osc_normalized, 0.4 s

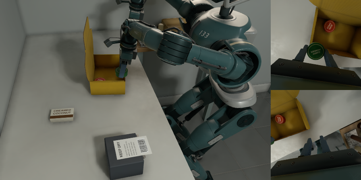R 388 -213 185, 17 -3 -99, -15 -99 1, 28. L 451 32 116, 20 -2 -98, -7 -100 0, 54. Base. Camera 508 917 718, -11 -77 -62, -99 11 3

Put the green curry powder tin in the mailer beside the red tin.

[0.000, 0.000, 0.000, 0.000, 0.000, 0.000, 0.49, 0.185, -0.315, 0.028, -0.003, -0.009, 0.027, 0.10, 0.000, 0.000, 0.000]
